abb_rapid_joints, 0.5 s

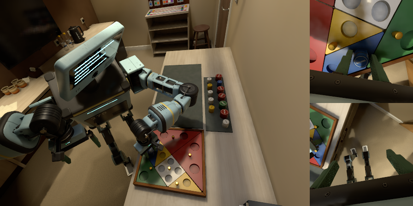R joints 154 35 -88 109 122 -99 78, 413 -128 274, 0 0 -100, 0 -100 0, 110. L joints 115 32 -82 115 86 -97 95, 444 107 52, 0 1 -100, 23 -97 -1, 40. Torso joints 329. Base. Camera 829 62 767, -67 23 -70, 48 86 -17
T_ROB_R: MoveAbsJ [154.1,34.6,-88.3,109.2,121.6,-99.5,77.8], vmax, fine, tool0;
T_ROB_R: g_MoveTo 110.0;
T_ROB_L: MoveAbsJ [114.8,32.2,-81.7,114.9,86.2,-96.9,95.2], vmax, fine, tool0;
T_ROB_L: g_MoveTo 40.4;
Set_torso [329.1];
Set_base [0.0,0.0,0.0];

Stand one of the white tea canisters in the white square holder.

T_ROB_R: MoveAbsJ [154.2,34.6,-88.2,109.1,121.7,-99.5,77.8], vmax, fine, tool0;
T_ROB_L: MoveAbsJ [118.1,33.3,-79.2,115.0,90.5,-99.5,94.4], vmax, fine, tool0;
T_ROB_L: g_MoveTo 46.7;
Set_base [0.0,-0.3,0.0];
